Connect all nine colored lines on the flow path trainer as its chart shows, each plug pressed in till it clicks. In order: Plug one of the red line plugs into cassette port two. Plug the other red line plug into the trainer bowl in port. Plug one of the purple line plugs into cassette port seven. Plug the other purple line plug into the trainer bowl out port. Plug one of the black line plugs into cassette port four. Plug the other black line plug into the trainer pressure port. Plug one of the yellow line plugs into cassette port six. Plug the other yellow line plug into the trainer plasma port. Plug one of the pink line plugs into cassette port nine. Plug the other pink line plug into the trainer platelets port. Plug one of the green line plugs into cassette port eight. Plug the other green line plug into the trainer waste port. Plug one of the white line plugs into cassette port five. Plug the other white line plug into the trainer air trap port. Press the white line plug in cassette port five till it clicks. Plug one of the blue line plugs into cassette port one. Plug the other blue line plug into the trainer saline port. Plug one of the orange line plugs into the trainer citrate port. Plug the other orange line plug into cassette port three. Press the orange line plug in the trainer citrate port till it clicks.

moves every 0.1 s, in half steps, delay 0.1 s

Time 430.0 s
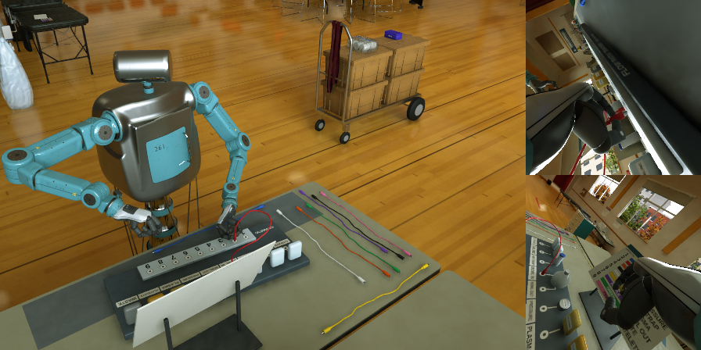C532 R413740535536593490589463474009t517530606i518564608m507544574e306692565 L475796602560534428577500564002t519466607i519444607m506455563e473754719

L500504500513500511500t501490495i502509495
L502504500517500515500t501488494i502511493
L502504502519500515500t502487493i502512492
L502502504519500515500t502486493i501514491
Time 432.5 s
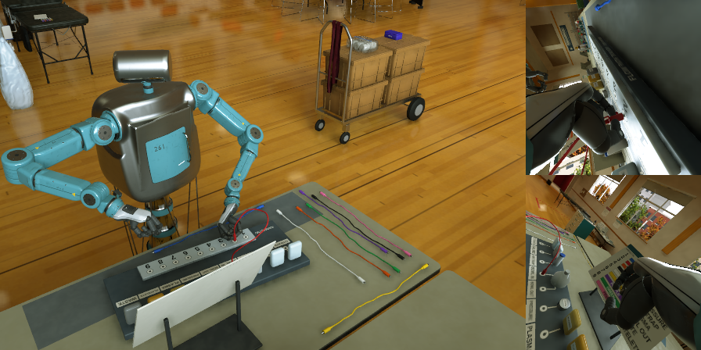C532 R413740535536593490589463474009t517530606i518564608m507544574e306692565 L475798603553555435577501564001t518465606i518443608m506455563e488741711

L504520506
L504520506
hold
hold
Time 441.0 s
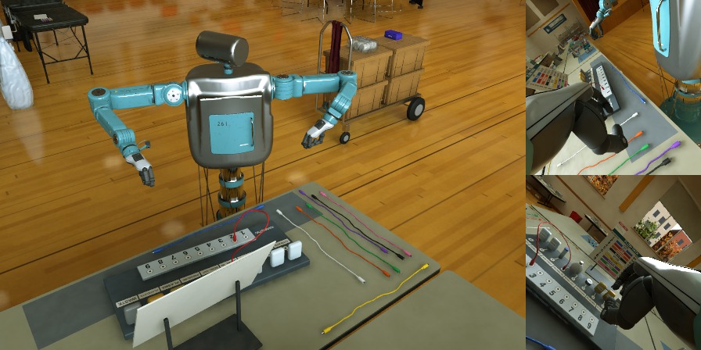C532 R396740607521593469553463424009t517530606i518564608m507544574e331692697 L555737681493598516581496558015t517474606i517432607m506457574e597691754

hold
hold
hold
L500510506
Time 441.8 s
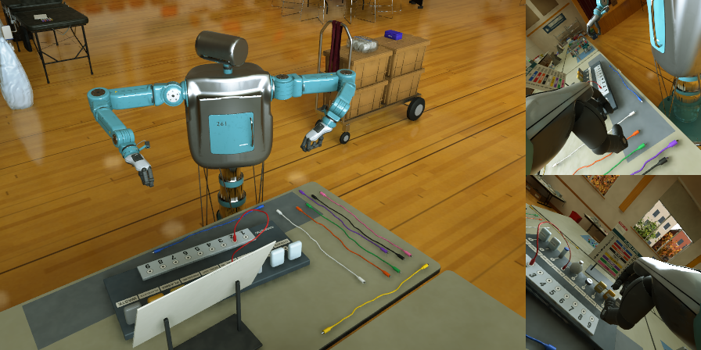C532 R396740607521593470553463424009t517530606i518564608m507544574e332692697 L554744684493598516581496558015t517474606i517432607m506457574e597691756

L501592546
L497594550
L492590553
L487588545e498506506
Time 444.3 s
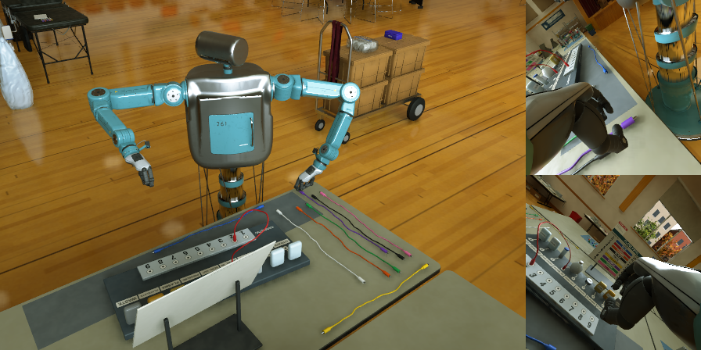C532 R396740607521593469553463424009t517530606i518564608m507544574e332692697 L550806702493598516580496560015t517474606i517432607m506457574e598700741

L495538508
L498532504
L500522500
L500514498
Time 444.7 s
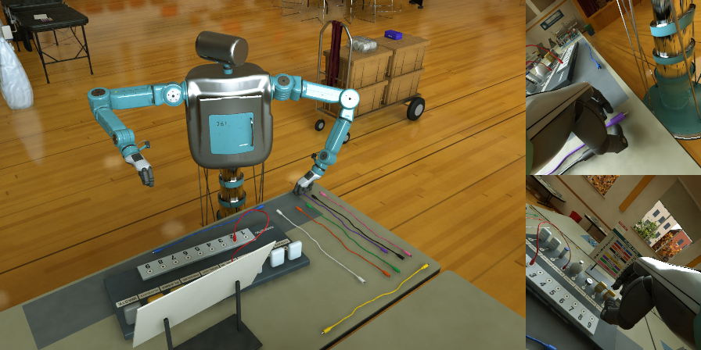C532 R396740607521593470553463424009t517530606i518564608m507544574e332692697 L549813703493598516581496559015t517474606i517432607m506457574e598705737

L500506500
hold
Li499499502
Lt501498501i500501502
Lt501495500i500504501
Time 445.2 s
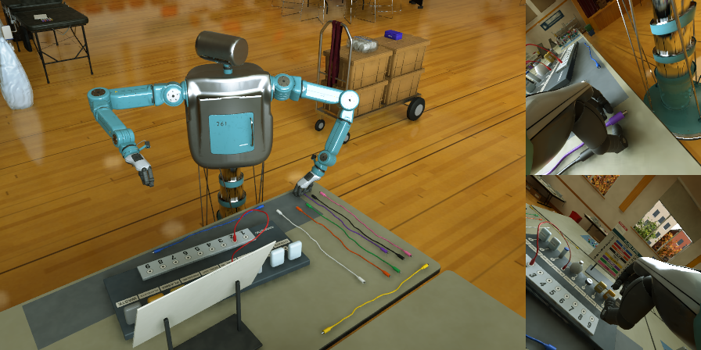C532 R396740607521593469553463424009t517530606i518564608m507544574e332692697 L549814703492598516581497559015t517474606i517433607m506457574e598706736

hold
L502504502i500504501
Lt500498500i501504501
Lt500498500i501504501
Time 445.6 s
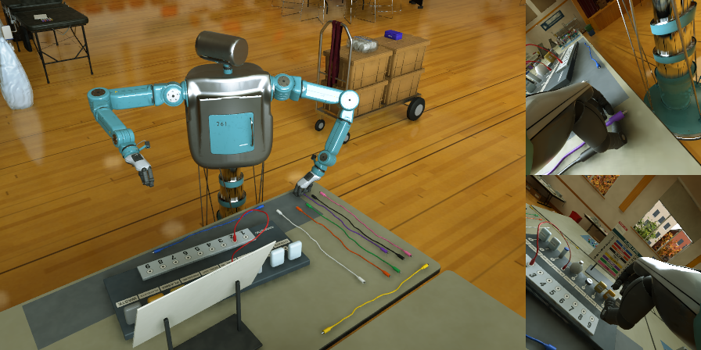C532 R396740607521593470553463424009t517530606i518564608m507544574e332692697 L549814703492598516581497559009t518470606i518437607m506457574e598706736

Lt500498500i501504500
Lt500497500i500504501
Lt500497500i500504501
Lt500501500i499500500
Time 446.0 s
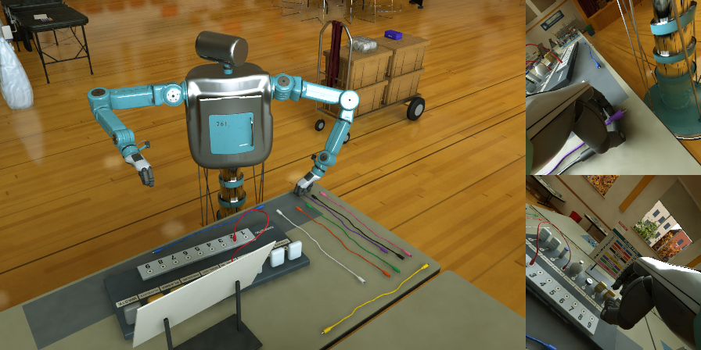C532 R396740607521593469553463424009t517530606i518564608m507544574e332692697 L549814703492598516581497559003t518467606i519442607m506457574e598706736

Lt500499499i500501499m500500498
Lt500496498i500503498m500500497
L502504502502500502500i501504498m500500497
L502502500506500506500t501495498i501505498m500500497
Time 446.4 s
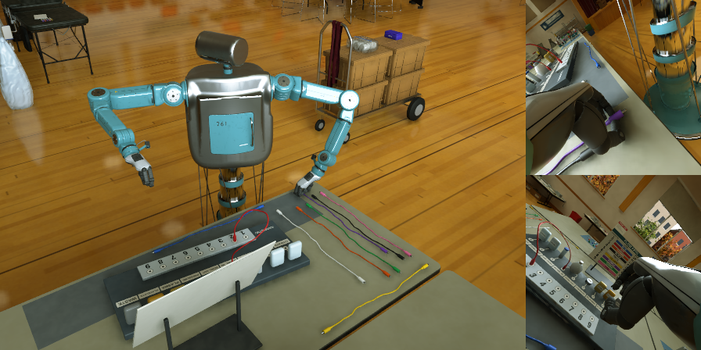C532 R396740607521593469553463424009t517530606i518564608m507544574e332692697 L549814703493598516581497559002t518466606i519442607m506456573e598706736

L500502500515500509500i501505499m500500497
L500504500523498516500m500500497
L500504500530498522500m500500497
L502504502534498524500
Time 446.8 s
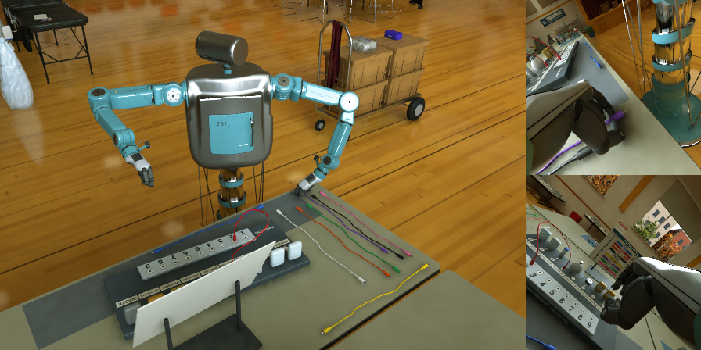C532 R396740607521593469553463424009t517530606i518564608m507544574e332692697 L549814703483595527581497559001t518466606i519443607m507456568e597708734

L500506502534500524500t500496498m500500497
L500506500534500524500e484538469
L500506502534500522500m500500497
L500506502536498522500e476550478
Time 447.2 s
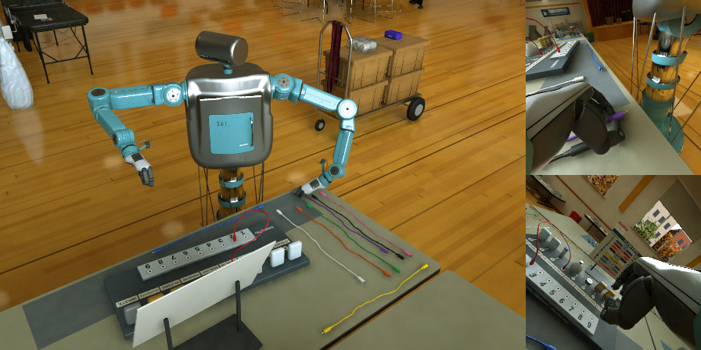C532 R396740607521593469553463424009t517530606i518564608m507544574e332692697 L548814704467581548581498559001t518466606i519443607m507456565e595714727

L500506502534498522500
L500504504521500513500m500499499e483536491
hold
hold
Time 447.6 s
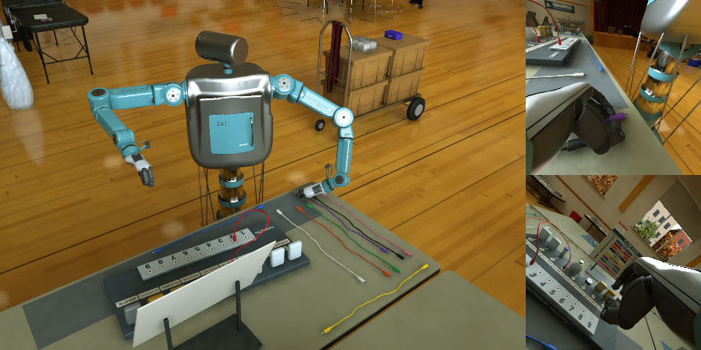C532 R396740607521593470553463424009t517530606i518564608m507544574e332692697 L548814704458567560580497559001t518466606i519443607m507456563e591722723

L500504502502500500500
hold
hold
L500502504t500494498i501506497
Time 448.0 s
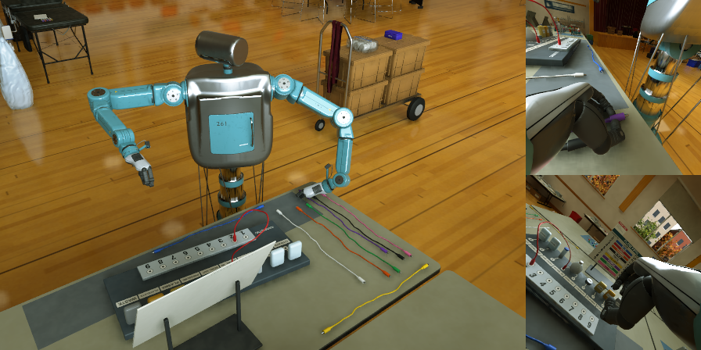C532 R396740607521593469553463424009t517530606i518564608m507544574e332692697 L548814704457567561581497559002t518466606i519443607m506455563e591723724

L500498504t500490495i501510494m500500501
L500490504t501487494i502512493
L500476502t502486493i503513492e509488515
L500454500m500500499
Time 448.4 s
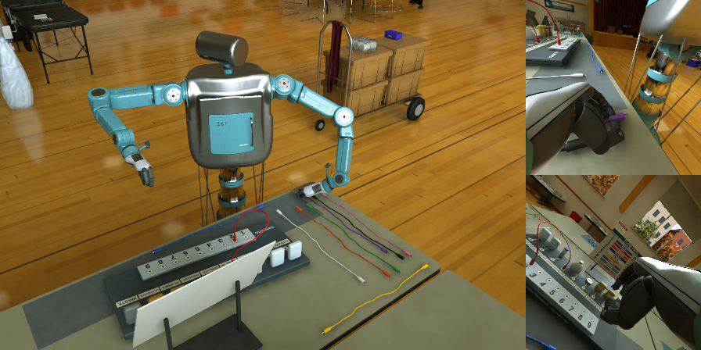C532 R396740607521593470553463424009t517530606i518564608m507544574e332692697 L548812705458567561581497559001t518465606i519443607m506455563e591722724

L498432500t501490496i502510495m500499499
L496412496t501492497i502508496
L490398497500500502500t501491496i502510495
L480392493496500504500t501489495i501511494
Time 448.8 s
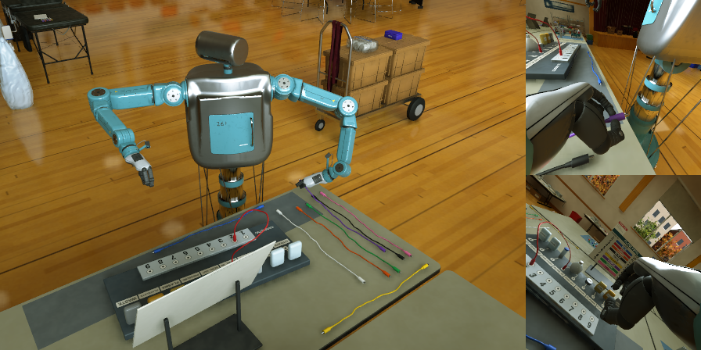C532 R396740607521593469553463424009t517530606i518564608m507544574e332692697 L547797704458567561581497559002t518465606i520443607m506455563e595713730

L469392490492500507500t501488494i501512493
L461394487489502511500t502486493i503513492
L457394485485502515500
L455394485483502517500
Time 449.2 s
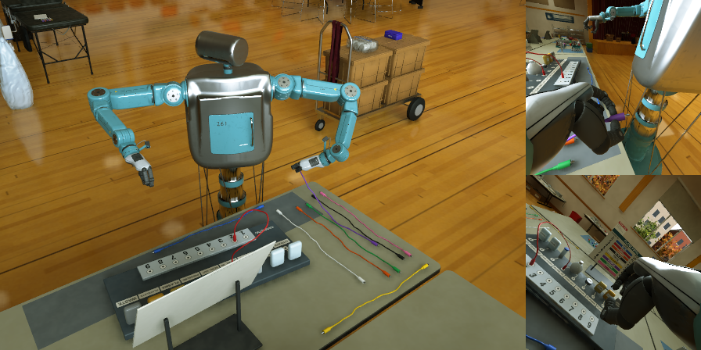C532 R396740607521593469553463424009t517530606i518564608m507544574e332692697 L540774702455569556581505558001t517465606i520444607m506455563e598701739

L455394485481502517500
L457396483479502517500
L458400477479502519500
L454408467479502519500
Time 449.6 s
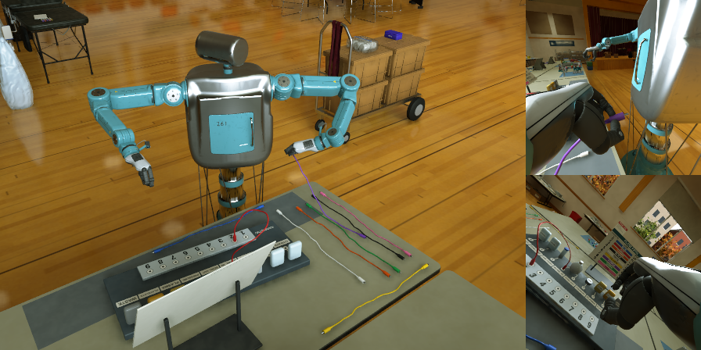C532 R396740607521593469553463424009t517530606i518564608m507544574e332692697 L531752698448572547581522555001t517465606i519444607m506455563e599694745

L445418458479500517500
L435432452481500517500
L424442449481502517500
L418448445479502517500e499528434
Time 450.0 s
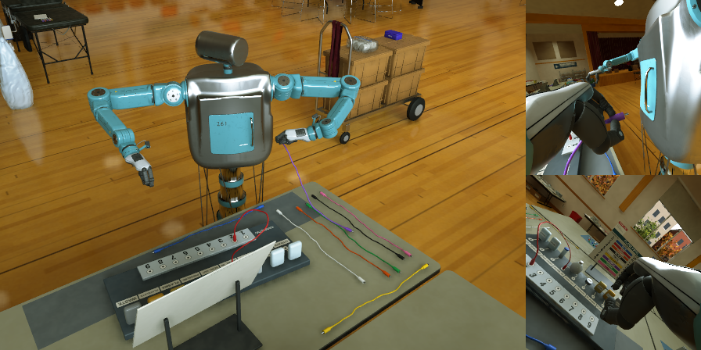C532 R396740607521593469553463424009t517530606i518564608m507544574e332692697 L518736689440571537577540549001t517465606i519444607m506455563e599694742

L414450444479500517500e495526424
L410452448479500517500
L409454454479500517500
L405454462479500515500e474538418
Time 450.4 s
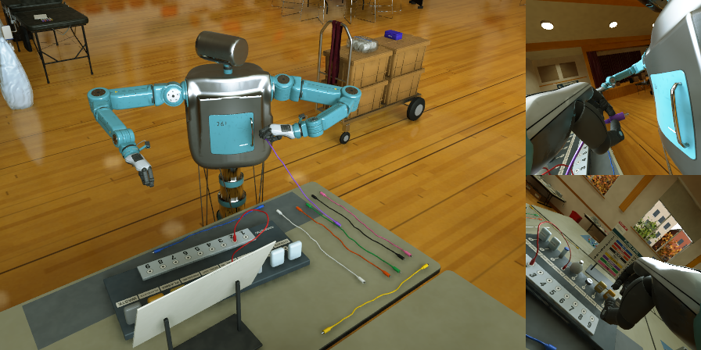C532 R396740607521593470553463424009t517530606i518564608m507544574e332692697 L500725677432568528573555541001t517465606i519444607m506455563e598700726

L406456468479500515500e466548420
L420456475479500517500e463554434
R502502500t500497500i500503500 L442458480479500517500
R510500501498498502500t499491501i499508500 L489462483477500518500
